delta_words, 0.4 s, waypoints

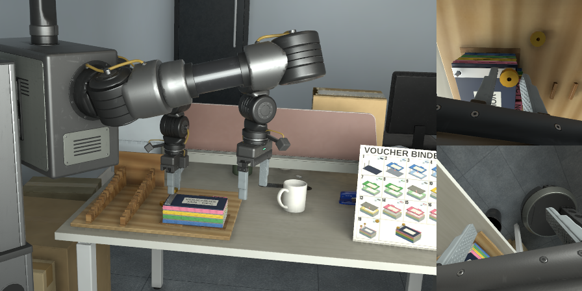R 104 495 1403, 0 100 0, -48 0 -88, 110. L -125 641 1791, 0 100 0, 35 0 94, 36. Base. Camera 1489, 1 27 96, 100 -3 0

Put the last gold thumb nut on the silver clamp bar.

R right 0 tipaway 0 L right 0 ccw 17 close 17 B500500500
